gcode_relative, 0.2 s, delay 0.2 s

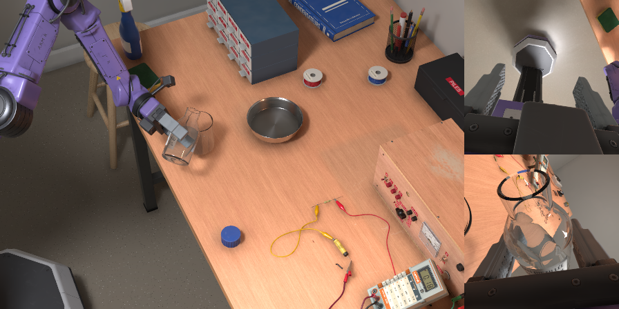R 301 -554 134, -37 -92 -15, -38 0 92, 71. L 490 -8 516, 0 0 -100, 0 -100 0, 94. Camera -813 -1133 1551, 60 24 -76, 35 -94 -2

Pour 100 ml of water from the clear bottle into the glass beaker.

T1 G91 G1 X2.8 Y-0.5 Z1.6 A-0.2 B5.4 C-0.3 S63.3
